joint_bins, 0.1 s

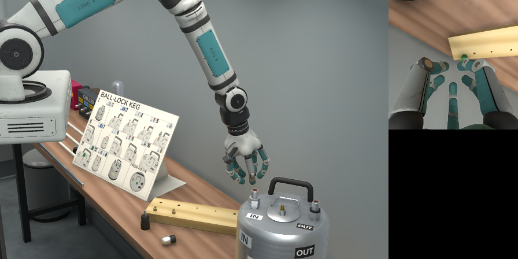R joints -12 55 97 -2 12 -75, 655 126 190, 28 5 -96, 1 100 6, 37, tips 0 -26 147, 25 -8 146, 15 22 146, -16 21 146, -25 -8 147. Torso joints 872. Base. Camera 252 -1190 859, 17 92 -36, 99 -17 2

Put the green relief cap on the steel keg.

124 141 107 128 149 133 60 128 128 128 128 128 128 128 128 128 128 128 128 128 128 128 128 128 128 128
